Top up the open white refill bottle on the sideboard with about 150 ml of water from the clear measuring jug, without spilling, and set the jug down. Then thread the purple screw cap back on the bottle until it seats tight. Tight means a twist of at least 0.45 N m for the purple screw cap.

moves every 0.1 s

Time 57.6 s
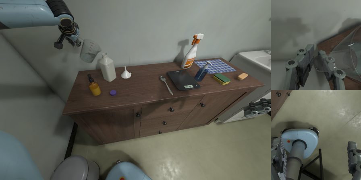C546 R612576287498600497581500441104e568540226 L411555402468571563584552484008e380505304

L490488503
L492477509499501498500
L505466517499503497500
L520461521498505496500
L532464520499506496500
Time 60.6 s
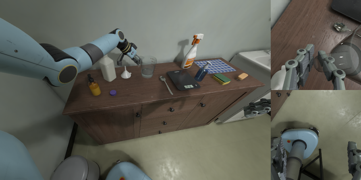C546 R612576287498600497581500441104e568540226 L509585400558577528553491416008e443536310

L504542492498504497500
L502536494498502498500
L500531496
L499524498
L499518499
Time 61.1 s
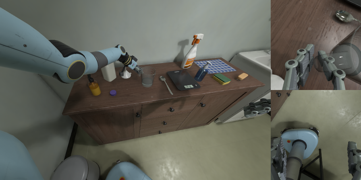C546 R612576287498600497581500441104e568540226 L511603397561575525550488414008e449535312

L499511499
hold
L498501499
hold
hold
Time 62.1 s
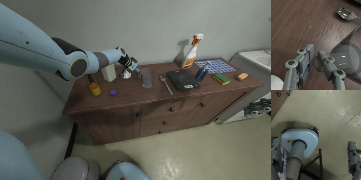C546 R612576287498600497581500441104e568540226 L511606398561575525550488414008e450533313

hold
hold
hold
L500500500500500500516
hold
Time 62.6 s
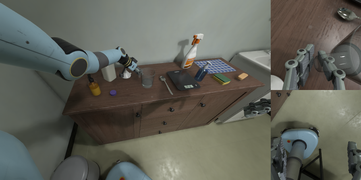C546 R612576287498600497581500441104e568540226 L511606398561575525550488414011e451533313

hold
hold
L499498499
L496496496501498500500
L494494493503496500500
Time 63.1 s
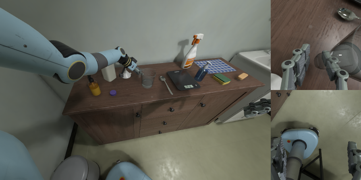C546 R612576287498600497581500441104e568540226 L509605397560575527552489415025e449535312

L492492492507493500500
L491488492509491500500
L488484490509491500500
L486480489507493500500
L486481489
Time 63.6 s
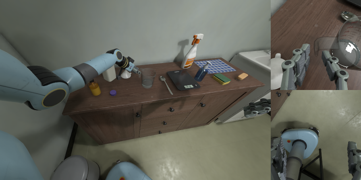C546 R612576287498600497581500441104e568540226 L504599392555571543562499422025e437545297

L488483490
L491488492
L494492495
L497495498
L499498499
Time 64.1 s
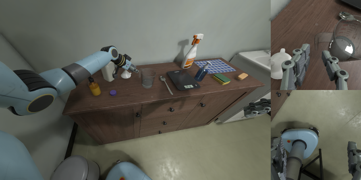C546 R612576287498600497581500441104e568540226 L500593389555571544563500422025e430545294

hold
hold
hold
hold
L499500500
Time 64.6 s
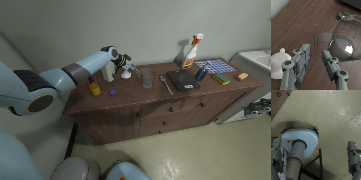C546 R612576287498600497581500441104e568540226 L500593389555571544563500422025e430545294

hold
hold
L498500499500499500536
L492500495497494500500
L485500490494489500500
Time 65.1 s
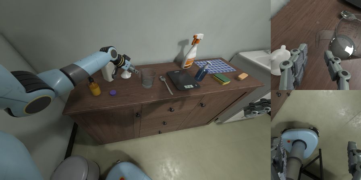C546 R612576287498600497581500441104e568540226 L498593388553572545567498426040e428546293

L479500485490482501500
L475501481487476501500
L475500481485472501500
L476501483484471501500
L478501484483471501500
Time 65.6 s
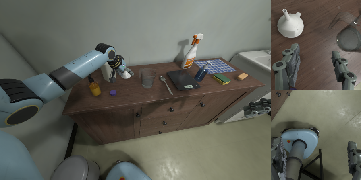C546 R612576287498600497581500441104e568540226 L486594379531584545592485464061e423547287

L478501483483471501500
L479501483483471502500
L479502483483471502500
L479502484484471501500
L479503483484471501500
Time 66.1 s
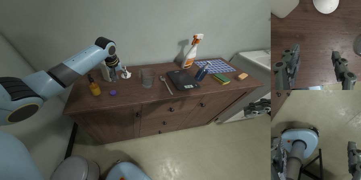C546 R612576287498600497581500441104e568540226 L474595370510595529597483520061e423547288

L479505482483471501500
L478507481483471502500
L479510482484473502500
L481513484486476501500
L486514487490482500500
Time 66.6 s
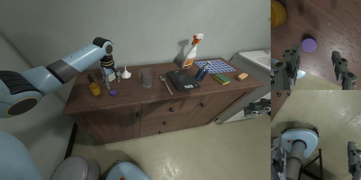C546 R612576287498600497581500441104e568540226 L464600362501600505576497565061e421544292

L490513491493488500500
L494508495
L498502498499498501500
hold
L501499500500500500500
